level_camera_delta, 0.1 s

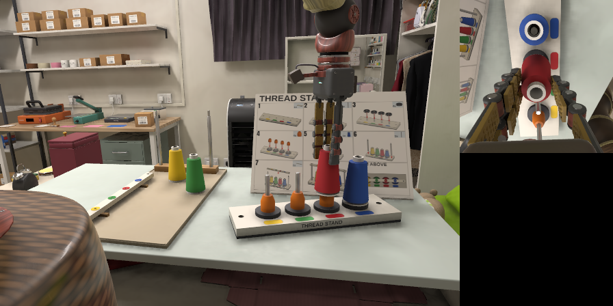R 211 185 692, -1 100 0, 14 0 -99, 41. Base. Camera 1142, -1 25 97, 100 3 0

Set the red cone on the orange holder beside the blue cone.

R500517499500500500494 B500500500
